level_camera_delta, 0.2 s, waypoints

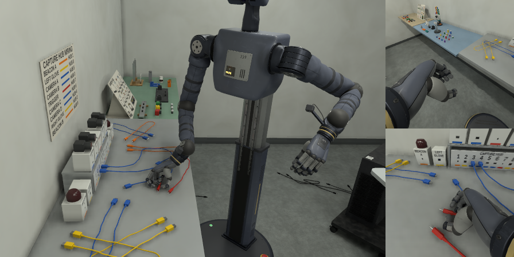R -114 775 1113, -7 83 -56, -99 0 13, 11, tips 17 28 106, 17 66 108, 7 43 74, -10 41 66, -21 39 60. L 390 534 949, -49 85 17, 33 0 94, 30, tips 15 -24 124, 21 -69 125, 4 -69 125, -12 -70 122, -27 -72 109. Base. Camera 776, 2 40 92, 100 -5 0

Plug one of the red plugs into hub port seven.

R500503500500500500499t500500500i500500500m500500500r500500499l500500500 L501500500500500500499t500500500i500500500m500500500r500500500l500500500 B499500500
